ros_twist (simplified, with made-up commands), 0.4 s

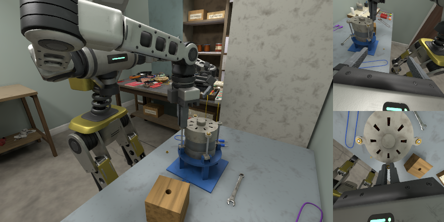R 431 -99 188, 0 0 -100, 74 -67 0, 9. L 374 194 198, -18 -92 -35, -98 19 0, 110. Base. Camera 592 -540 426, -41 83 -39, 90 43 -2

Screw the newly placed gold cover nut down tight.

right_twist: {linear: {x: -0.001, y: 0.000, z: 0.000}, angular: {x: 0.00, y: -0.01, z: -2.17}}
right_gripper: {position: 0.000}
left_twist: {linear: {x: 0.000, y: 0.000, z: 0.000}, angular: {x: 0.00, y: 0.00, z: 0.00}}
left_gripper: {position: 0.110}
cmd_vel: {linear: {x: 0.000, y: 0.000}, angular: {z: 0.000}}
